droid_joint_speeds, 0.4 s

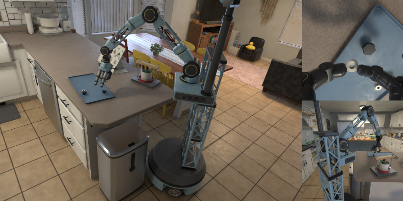R joints 6 42 4 97 1 40 -79, 771 -34 101, 4 5 -100, 26 96 6, 18, tips 0 -23 158, 30 107 170, 0 18 160, -30 107 170. Torso joints 629. Base. Camera 248 1515 923, 6 -85 -52, -99 -13 10

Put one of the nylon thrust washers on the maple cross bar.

[0.22, -0.42, 0.00, 0.54, 0.02, -0.12, -0.09, 0.98, 0.000, 0.006, -0.001, 0.000, -0.021, 0.012, 0.000, -0.007, -0.004, 0.000, -0.022, 0.012, 0.000, 0.000, 0.000, 0.000]
